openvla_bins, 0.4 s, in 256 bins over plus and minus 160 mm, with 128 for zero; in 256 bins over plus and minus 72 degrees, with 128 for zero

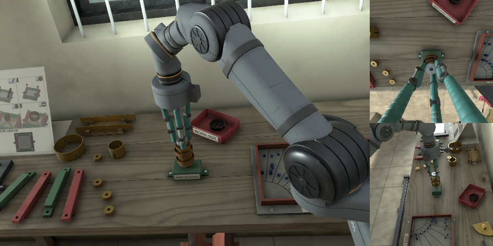R -9 45 1045, 14 78 60, 79 -46 42, 31. Camera 1626, -13 -79 -60

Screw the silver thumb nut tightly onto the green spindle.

128 128 128 127 122 124 85
